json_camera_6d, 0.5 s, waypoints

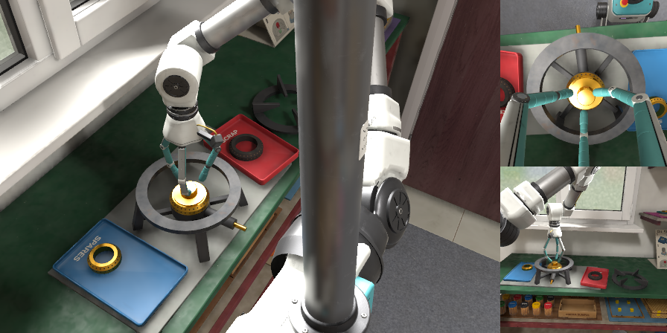R -134 33 1127, -2 69 73, -91 29 -31, 41, tips 0 -28 198, 24 12 199, -23 14 199. Base. Camera 966, 2 -68 -73
{"arm": {"position": [-0.134, 0.033, 1.127], "rotation": [0.423, 0.665, -0.615, -0.906, 0.294, -0.305], "gripper": 0.041, "thumb": [0.000, -0.028, 0.198], "index": [0.024, 0.012, 0.199], "middle": [-0.023, 0.014, 0.199]}, "base": [0.000, 0.000, 0.000]}

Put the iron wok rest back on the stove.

{"arm": {"position": [-0.068, -0.054, 1.183], "rotation": [0.422, 0.665, -0.616, -0.906, 0.293, -0.305], "gripper": 0.106, "thumb": [0.000, -0.062, 0.199], "index": [0.053, 0.031, 0.199], "middle": [-0.053, 0.031, 0.199]}, "base": [0.000, 0.001, 0.000]}
